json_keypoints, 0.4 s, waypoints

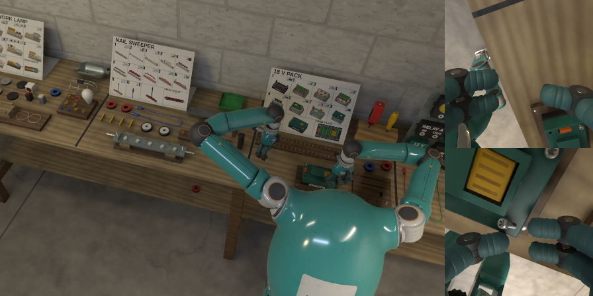R 343 -38 69, 1 1 -100, 46 -89 0, 15, tips 0 -17 130, 12 15 131, -12 15 131. L 343 282 173, 0 0 -100, 93 -37 0, 33, tips 0 26 129, 12 -24 131, -12 -24 131. Base. Camera -786 299 1485, 64 10 -76, 22 -97 6
{"right": {"points": [342.4, -38.4, 189.2, 335.2, -22.3, 69.2, 351.4, -53.1, 69.1], "thumb": [0.0, -16.7, 129.5], "index": [11.5, 15.2, 130.8], "middle": [-11.5, 15.3, 130.9]}, "left": {"points": [342.7, 282.3, 292.6, 367.7, 272.3, 172.7, 318.4, 291.8, 172.5], "thumb": [0.0, 26.1, 129.2], "index": [11.5, -24.0, 130.6], "middle": [-11.5, -24.1, 130.7]}, "base": [0.0, 0.0, 0.000]}

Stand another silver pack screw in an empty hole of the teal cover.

{"right": {"points": [341.5, -32.4, 189.2, 334.2, -16.1, 69.2, 350.6, -47.2, 69.1], "thumb": [0.0, -16.2, 129.9], "index": [11.5, 15.3, 131.0], "middle": [-11.5, 15.6, 131.1]}, "left": {"points": [342.7, 281.3, 292.7, 368.0, 271.3, 172.7, 318.0, 291.0, 172.6], "thumb": [0.0, 26.0, 129.3], "index": [11.5, -24.3, 130.7], "middle": [-11.5, -24.3, 130.7]}, "base": [0.0, -0.1, 0.000]}
